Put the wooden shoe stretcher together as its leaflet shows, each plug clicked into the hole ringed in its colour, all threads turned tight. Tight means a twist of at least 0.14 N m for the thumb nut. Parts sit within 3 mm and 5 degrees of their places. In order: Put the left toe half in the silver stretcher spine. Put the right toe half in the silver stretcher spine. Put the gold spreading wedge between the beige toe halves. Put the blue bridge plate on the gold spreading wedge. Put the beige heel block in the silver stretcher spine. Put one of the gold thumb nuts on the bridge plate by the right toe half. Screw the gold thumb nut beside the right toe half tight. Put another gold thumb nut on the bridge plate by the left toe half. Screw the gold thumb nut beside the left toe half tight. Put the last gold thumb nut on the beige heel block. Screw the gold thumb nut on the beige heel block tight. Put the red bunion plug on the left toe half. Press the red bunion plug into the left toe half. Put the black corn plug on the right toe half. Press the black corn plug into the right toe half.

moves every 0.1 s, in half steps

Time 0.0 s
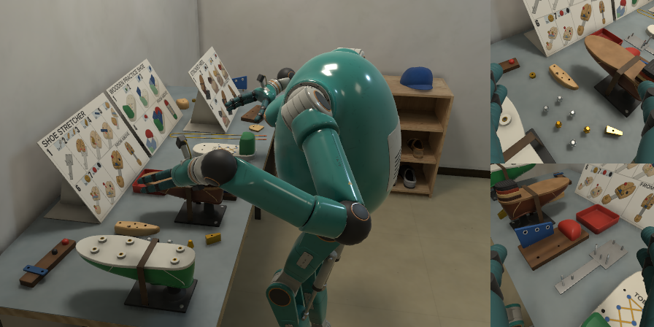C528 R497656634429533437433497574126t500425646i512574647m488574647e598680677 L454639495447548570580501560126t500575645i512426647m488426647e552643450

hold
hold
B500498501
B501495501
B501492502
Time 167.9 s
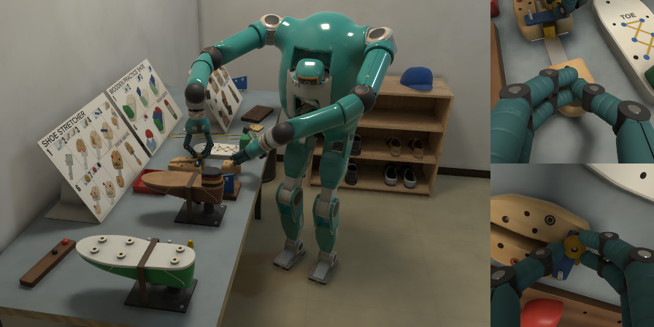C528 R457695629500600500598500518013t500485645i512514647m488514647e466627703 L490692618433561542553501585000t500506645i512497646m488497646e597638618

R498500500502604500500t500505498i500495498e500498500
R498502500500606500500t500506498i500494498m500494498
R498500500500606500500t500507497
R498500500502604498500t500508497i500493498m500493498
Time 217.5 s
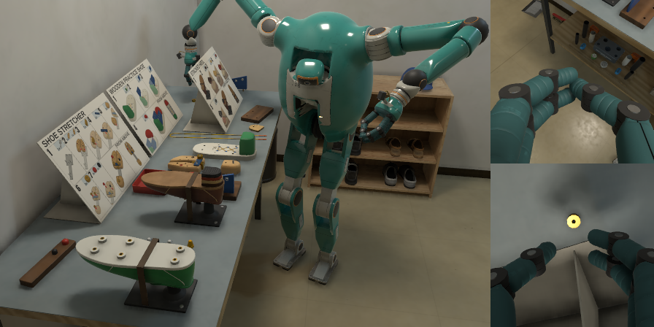C528 R436682800500600499544501590031t500475646i512523647m488524647e486567806 L591653579432564465454500589000t500506645i512497646m488497646e688587638

hold
R500496500
hold
hold
hold
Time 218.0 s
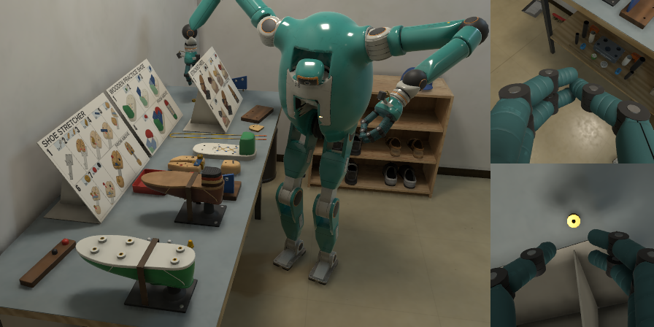C528 R436681800500600499544501590031t500475646i512523647m488524647e486567806 L591653579432564465454500589000t500506645i512497646m488497646e688587638

R500518498
R500540498502502500500
R498562498
R498574500
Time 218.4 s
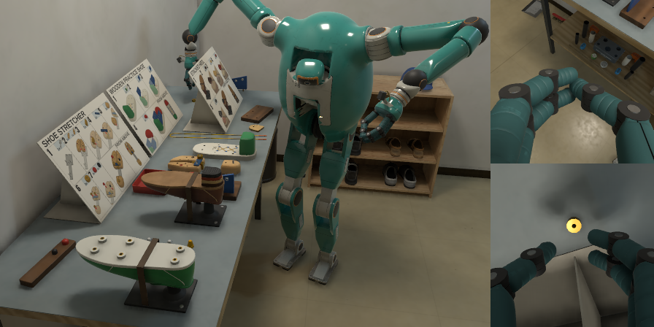C528 R436689800500600500545500589031t500475646i512523647m488524647e481570805 L591653579432564465454500589000t500506645i512497646m488497646e688587638

R500570498
R500560500500500500500
R500546500
R500534500
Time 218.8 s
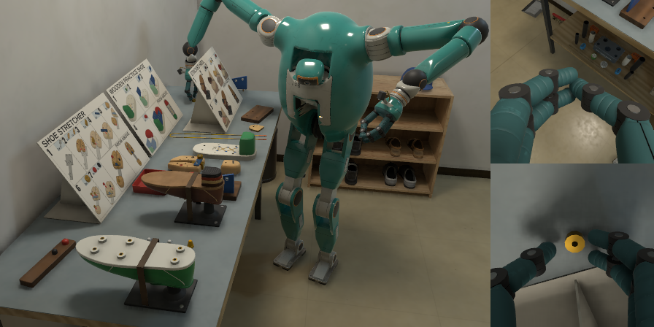C528 R436701800500600500545500589031t500475646i512523647m488524647e473578802 L591653579432564465454500589000t500506645i512497646m488497646e688587638

R500518500
R500506500
hold
Ri500501500
hold
R500504500
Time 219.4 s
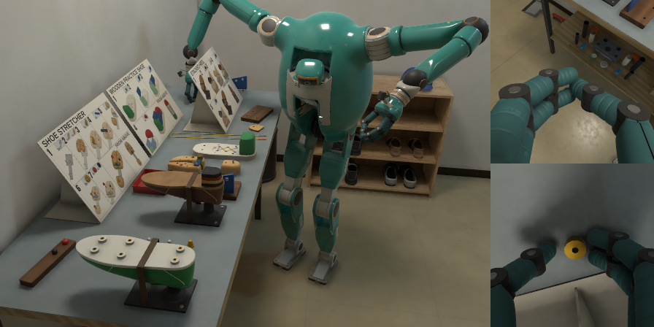C528 R436704800500600500545500590030t500475646i512523646m488523647e471579801 L591653579432564465454500589000t500506645i512497646m488497646e688587638

R500506500i500501500
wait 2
R502504500t500505500i500497500m500496500
Rt500511500i500489500m500489500
Rt500504499i500498500m500497500
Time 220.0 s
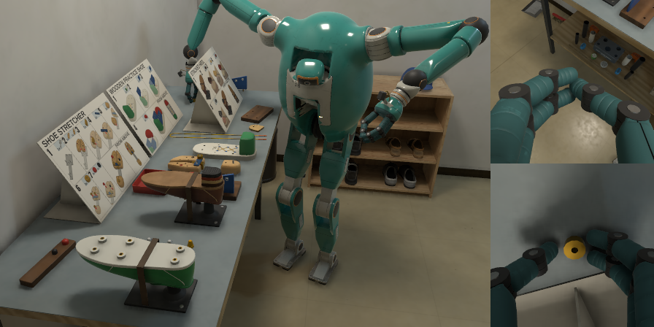C528 R436704800500600500545500590024t500479646i512520646m488520647e471579801 L591653579432564465454500589000t500506645i512497646m488497646e688587638

R502506500t500507498i500495499m500495499
Rt500506498i500496499m500495499
R502504498
R502498498
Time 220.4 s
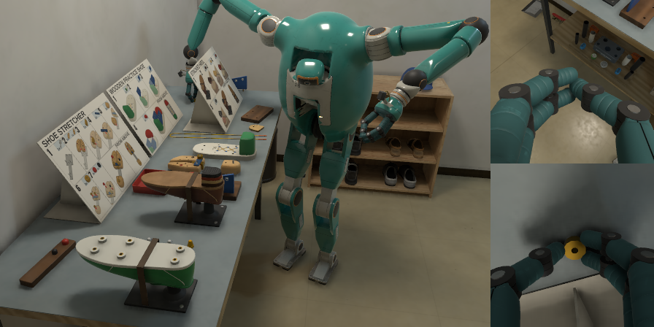C528 R436704800500600500545500590014t500484645i512516646m488516646e471579801 L591653579432564465454500589000t500506645i512497646m488497646e688587638

R500492498
R500482500t500504499i500496499m500496499
R500474500
R500470500
